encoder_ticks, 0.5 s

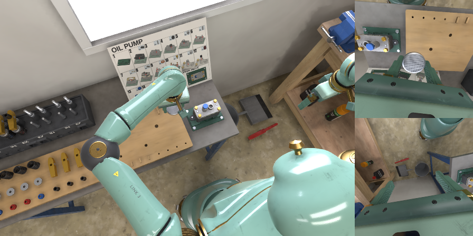R joints 59 93 -39 135 141 -120 84, 310 -381 236, 0 0 -100, 0 100 0, 110. L joints 105 25 -102 92 127 -98 84, 504 103 173, 0 0 -100, 19 98 0, 54. Torso joints 326. Base. Camera 189 211 953, 33 -13 -94, -38 -93 0
2717,3108,1603,3580,3654,679,3005,110,3248,2336,890,3092,3494,933,3008,54,326,0,0,2048

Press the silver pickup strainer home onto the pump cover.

2717,3108,1603,3579,3654,680,3004,110,3267,2130,898,2968,3543,930,3086,43,326,0,0,2048
